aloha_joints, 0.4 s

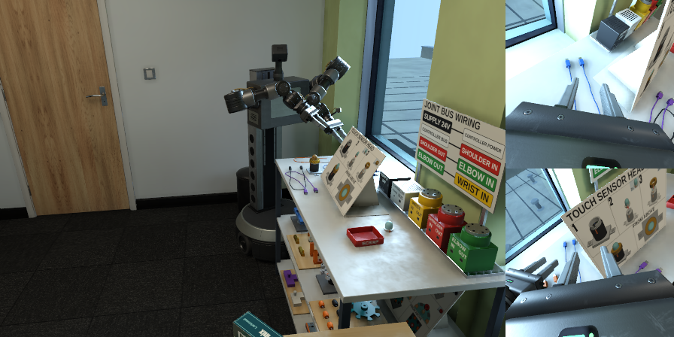R joints 102 37 -81 111 -59 -22 -53, 639 -112 1066, 69 45 -56, 55 -84 0, 40. L joints 122 -10 -125 108 -74 -25 39, 605 50 960, 80 15 -58, 20 -98 2, 40. Torso joints 627. Base. Camera 2076 -1309 1601, -81 45 -38, 49 87 -2
[2.135, -0.173, -2.188, 1.878, -1.296, -0.443, 0.687, 0.37, 1.782, 0.648, -1.415, 1.935, -1.027, -0.376, -0.923, 0.36, 0.627, 0.000, 0.000, 0.000]

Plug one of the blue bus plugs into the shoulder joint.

[1.934, -0.193, -2.315, 1.529, -1.304, -0.365, 0.645, 0.37, 1.782, 0.649, -1.415, 1.935, -1.027, -0.376, -0.923, 0.36, 0.628, 0.000, 0.000, 0.000]
